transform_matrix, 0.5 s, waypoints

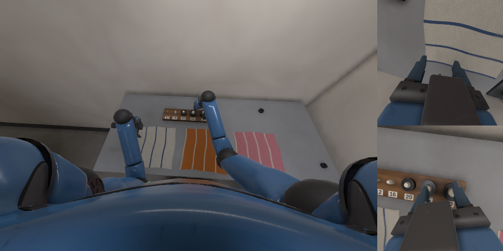R 643 -41 889, 41 13 -90, 31 -95 1, 59. L 439 330 892, 20 6 -98, -98 1 -20, 66. Base. Camera 96 5 1586, 50 3 -87, 6 -100 0
right matrix: 0.857 0.310 0.412 0.643 0.282 -0.951 0.129 -0.041 0.431 0.006 -0.902 0.889; gripper: 0.059
left matrix: 0.004 -0.980 0.200 0.439 -0.998 0.008 0.059 0.330 -0.059 -0.200 -0.978 0.892; gripper: 0.066
base: 0.000 0.000 0.000

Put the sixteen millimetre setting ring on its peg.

right matrix: 0.888 0.003 0.460 0.665 0.006 -1.000 -0.004 -0.234 0.460 0.006 -0.888 0.888; gripper: 0.064
left matrix: 0.004 -0.980 0.200 0.439 -0.998 0.008 0.060 0.329 -0.060 -0.200 -0.978 0.892
